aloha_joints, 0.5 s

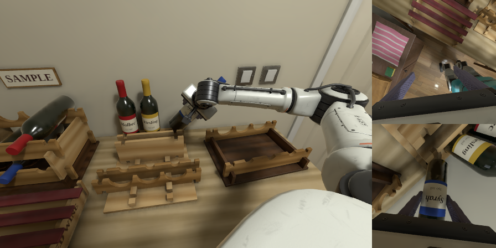R joints 79 77 -80 113 38 -74 -52, 562 -494 176, 65 -43 -62, 75 25 61, 75. L joints -10 126 44 110 135 -103 42, 321 300 358, 0 0 -100, 0 -100 0, 128. Torso joints 387. Base. Head -43 34. Camera 136 -61 514, 60 -56 -56, -68 -73 0
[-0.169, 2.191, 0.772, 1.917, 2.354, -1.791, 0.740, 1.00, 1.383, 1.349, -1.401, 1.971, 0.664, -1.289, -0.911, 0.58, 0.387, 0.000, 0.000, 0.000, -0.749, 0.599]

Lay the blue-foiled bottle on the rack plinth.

[-0.165, 2.185, 0.771, 1.921, 2.352, -1.793, 0.741, 1.00, 1.342, 1.533, -1.346, 2.035, 0.798, -1.216, -0.547, 0.50, 0.387, 0.000, 0.000, 0.000, -0.748, 0.599]
